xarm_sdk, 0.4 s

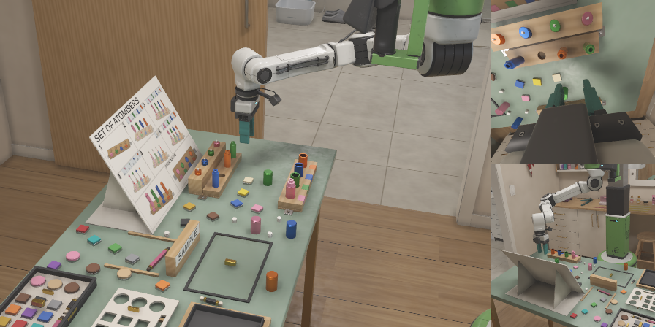R 838 -124 926, -1 0 -100, 6 -100 0, 38. Base. Camera 307 1515 1804, 27 -83 -49, -95 -32 2
arm.set_servo_cartesian([838.3, -124.2, 926.2, -179.8, 0.3, 3.6])
arm.set_gripper_position(347)
base.move(0.0, 0.0, 0.0)

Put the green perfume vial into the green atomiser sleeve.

arm.set_servo_cartesian([894.0, -164.4, 894.4, -180.0, 0.0, 3.6])
base.move(0.1, 0.0, 0.0)
